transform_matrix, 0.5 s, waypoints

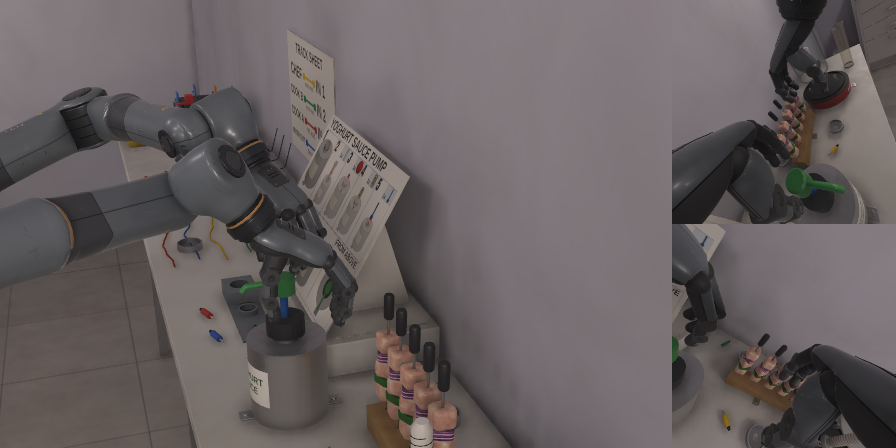R 606 -204 1072, 0 0 -100, 99 -12 0, 62, tips 17 7 124, 27 86 125, 6 86 124, -16 86 121. L 603 -33 1073, 0 0 -100, -65 76 0, 51, tips 16 -13 123, 27 -80 124, 6 -80 124, -15 -76 121. Camera 417 -1247 1600, 20 91 -36, 97 -23 -3
right matrix: 0.118 0.993 0.002 0.606 0.993 -0.118 0.005 -0.204 0.005 0.001 -1.000 1.072; gripper: 0.062; thumb: 0.017 0.007 0.124; index: 0.027 0.086 0.125; middle: 0.006 0.086 0.124; ring: -0.016 0.086 0.121
left matrix: -0.756 -0.655 0.005 0.603 -0.655 0.756 0.001 -0.033 -0.005 -0.002 -1.000 1.073; gripper: 0.051; thumb: 0.016 -0.013 0.123; index: 0.027 -0.080 0.124; middle: 0.006 -0.080 0.124; ring: -0.015 -0.076 0.121

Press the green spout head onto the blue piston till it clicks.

right matrix: 0.119 0.993 0.003 0.606 0.993 -0.119 0.005 -0.204 0.005 0.002 -1.000 1.073; thumb: 0.017 0.006 0.124; ring: -0.016 0.087 0.121
left matrix: -0.756 -0.655 0.005 0.563 -0.655 0.756 0.001 0.027 -0.005 -0.002 -1.000 1.130; thumb: 0.016 -0.012 0.123; index: 0.027 -0.081 0.124; ring: -0.015 -0.080 0.121
